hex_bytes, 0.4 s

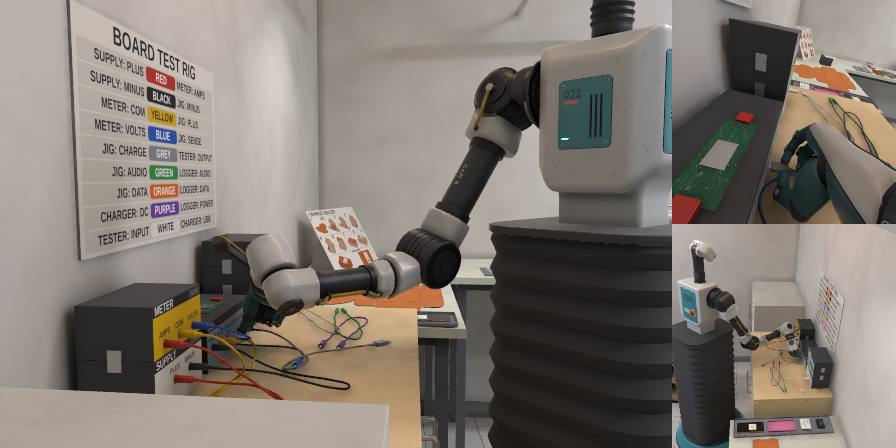R -175 295 1070, -42 89 17, 26 -6 96, 2, tips 17 34 106, 20 57 108, 7 45 63, -10 43 56, -22 42 51. Base. Camera 1198, 0 8 100, 100 1 0

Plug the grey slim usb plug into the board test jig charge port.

8177FA81681180B7EBFFF80C84F7C281A7B47B8800800800800800800800800800800800800
